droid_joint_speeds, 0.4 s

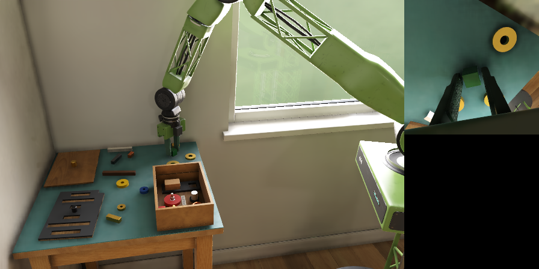R joints 12 53 102 0 25 16, 854 -175 10, 0 0 -100, -48 -88 0, 35. Torso joints 669. Base. Camera 494 939 681, 19 -87 -45, -98 -21 0

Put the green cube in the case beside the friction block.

[0.00, 0.00, 0.00, 0.00, 0.00, 0.00, 0.86, 0.000, 0.000, 0.000, 0.000]
